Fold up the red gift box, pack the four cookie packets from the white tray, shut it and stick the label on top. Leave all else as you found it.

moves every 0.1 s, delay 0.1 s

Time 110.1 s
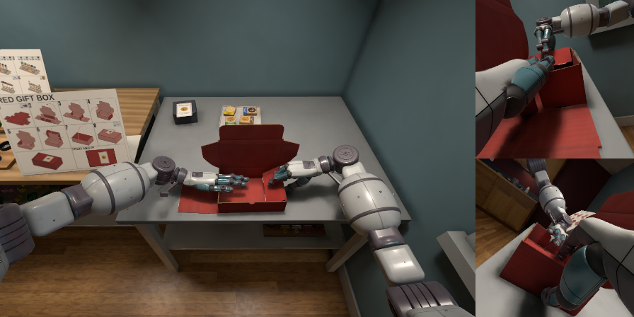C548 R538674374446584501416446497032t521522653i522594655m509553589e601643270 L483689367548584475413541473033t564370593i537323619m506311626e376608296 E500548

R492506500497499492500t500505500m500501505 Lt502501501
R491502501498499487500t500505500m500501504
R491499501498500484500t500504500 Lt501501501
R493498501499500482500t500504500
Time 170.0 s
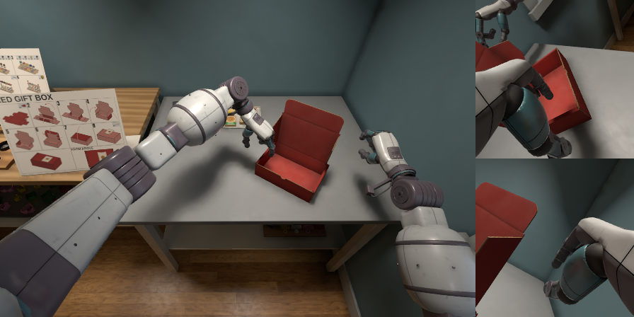C548 R610636391500564577500423564015t522533653i523583655m509554593e607649224 L521655406504600507412500547057t521495653i521389655m508446593e433601328 E500548

L480491523496481501500
L481491523497481501500
L481490523497481502500
L485492518497485501500
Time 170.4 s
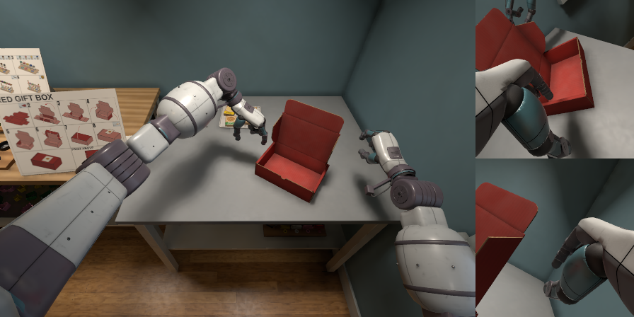C548 R610636391500564577500423564015t522533653i523583655m509554593e607649223 L513651416501600502402501522057t521495653i521389655m508446593e430598330 E500548

L492496509
L498500503500498500500
hold
L500499500
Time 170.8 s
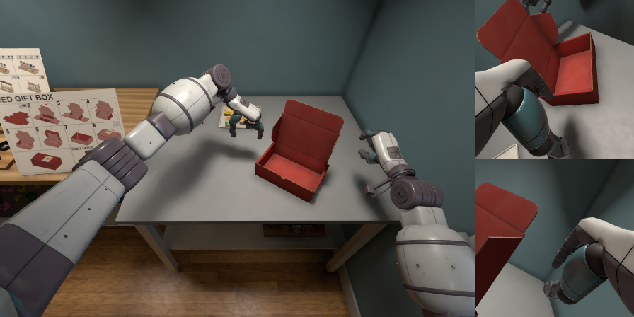C548 R610637391500564577500423564015t522533653i523583655m509554593e607649224 L510650419500600499401500512057t521495653i521389655m508446593e429596330 E500548

E501498
E506483
E514460
E521443
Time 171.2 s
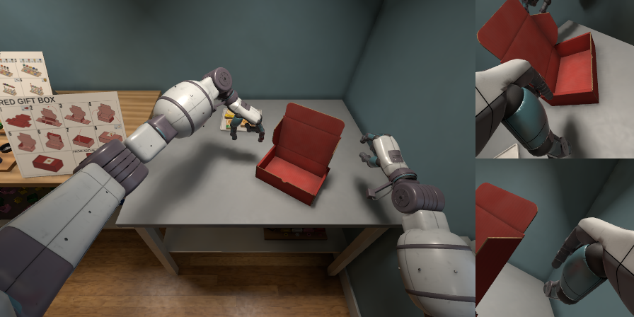C547 R611637390501564577501423564015t522533653i523583655m509554593e607649222 L511650419500600500401500513057t521495653i521389655m508446593e430597331 E501546

E520445
hold
hold
hold
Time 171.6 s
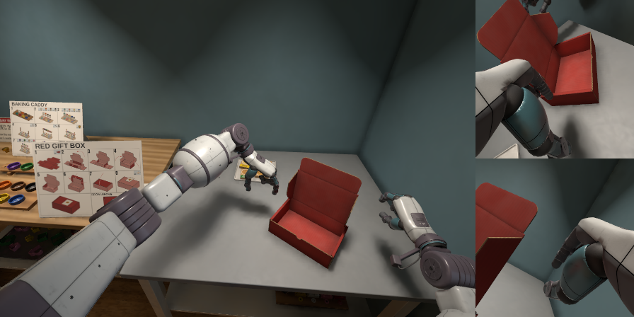C535 R623641379506564576506423564015t522533653i523583655m509554593e606653212 L525654415500600500402500520057t521495653i521389655m508446593e438601333 E505535

hold
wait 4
Le496502502
R500499500 Le493505504
Re502507501 L500500500e491511506
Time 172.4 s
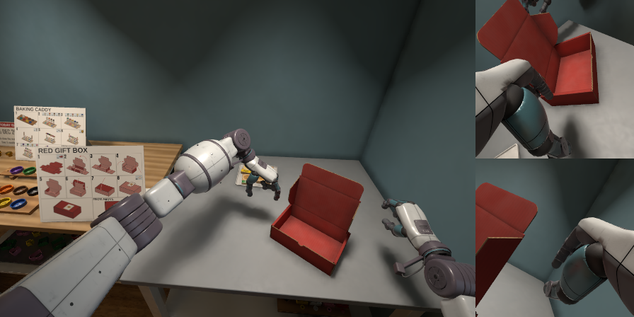C534 R623641378507564577506423564015t522533653i523583655m509554593e606653211 L526654415500600500402500521057t521495653i521389655m508446593e438601334 E505534

Re502509503 Le490514508
R500497501e502512504 Le489516510
Re502515505 Le488518511
Re502518506 L500497501e489521511
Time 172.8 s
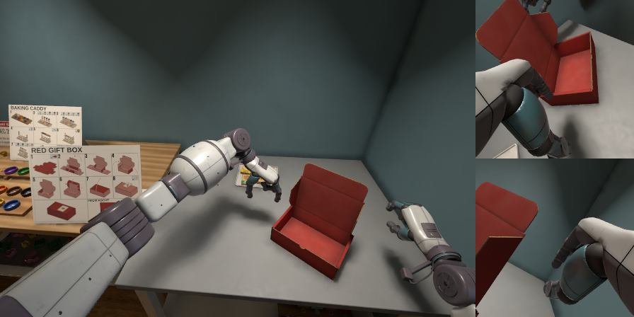C534 R623637372507565576506424564015t522533653i523583655m509554593e606652206 L525650408500600500402500521057t521495653i521389655m508446593e433602330 E505534

Re503520506 Le490522512
R500497500e504522507 Le490523512
Re504523508 Le492523512
R500498500e505523508 L500499500e494523511
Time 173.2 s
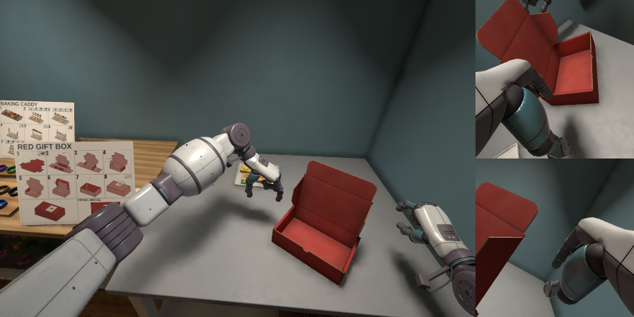C534 R622627363506565576506424564015t522533653i523583655m509554593e607651200 L525640400500600500402500521057t521495653i521389655m508446593e428601326 E505534

R500499500e506522509 Le495521511
Re506522509 L500500500e496521510
R500500500e506522509 Le497520510
Re507521510 L501500500e498519510
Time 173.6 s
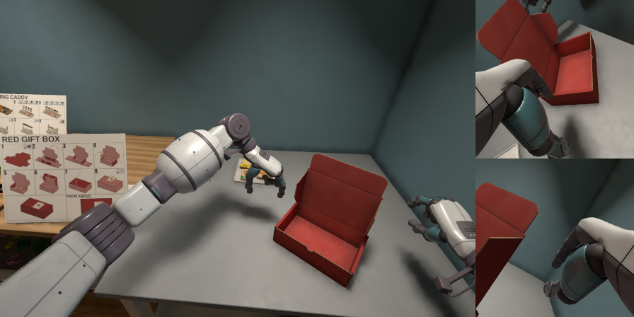C534 R622616356507564576506424564015t522533653i523583655m509554593e608648196 L524629393500600500402500521057t521495653i521389655m508446593e425599323 E505534

Re507521510 Le498518509
R500500500e507518509 L500501500e499516508
Re506515507 Le499512506
R500501500e505511505 L500501500e500510505
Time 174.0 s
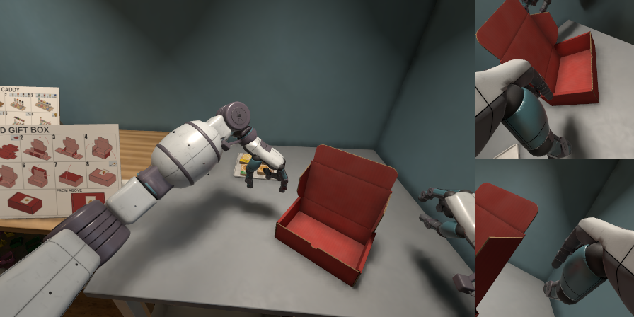C534 R621605352506564576506423564015t522533653i523583655m509554593e611646196 L524618389500600500402500521057t521495653i521389655m508446593e424596323 E505534

Re503509504 Le500508503
R500502500
Re501504501 L500501500e500503501
L500501500
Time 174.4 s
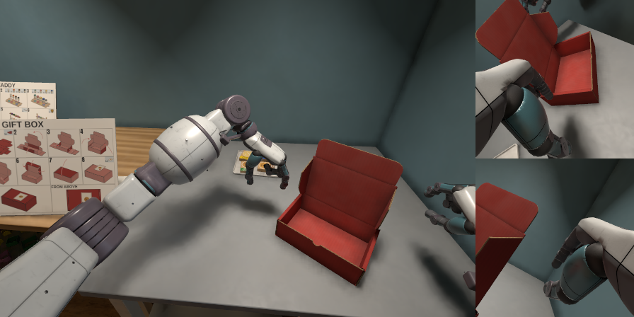C534 R621600350507564576506423564015t522533653i523583655m509554593e612645196 L524614387500600500402500521057t521495653i521389655m508446593e424594322 E505534

hold
R500500500
hold
hold
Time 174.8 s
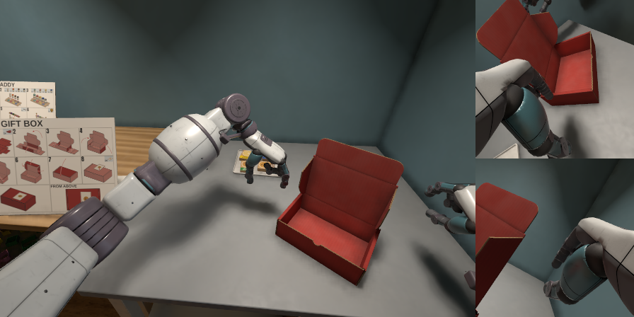C534 R621600350507564576506423564015t522533653i523583655m509554593e612645196 L524613387500600500402500521057t521495653i521389655m508446593e424594323 E505534

hold
R499501501 L498501499 B501500499
R497501502500499500500 L496500498500499500500 B502501496
R494500503500498500500 L493500498500498500500 B503503493
R492500504500498500500 L489501498500498500500 B504504490
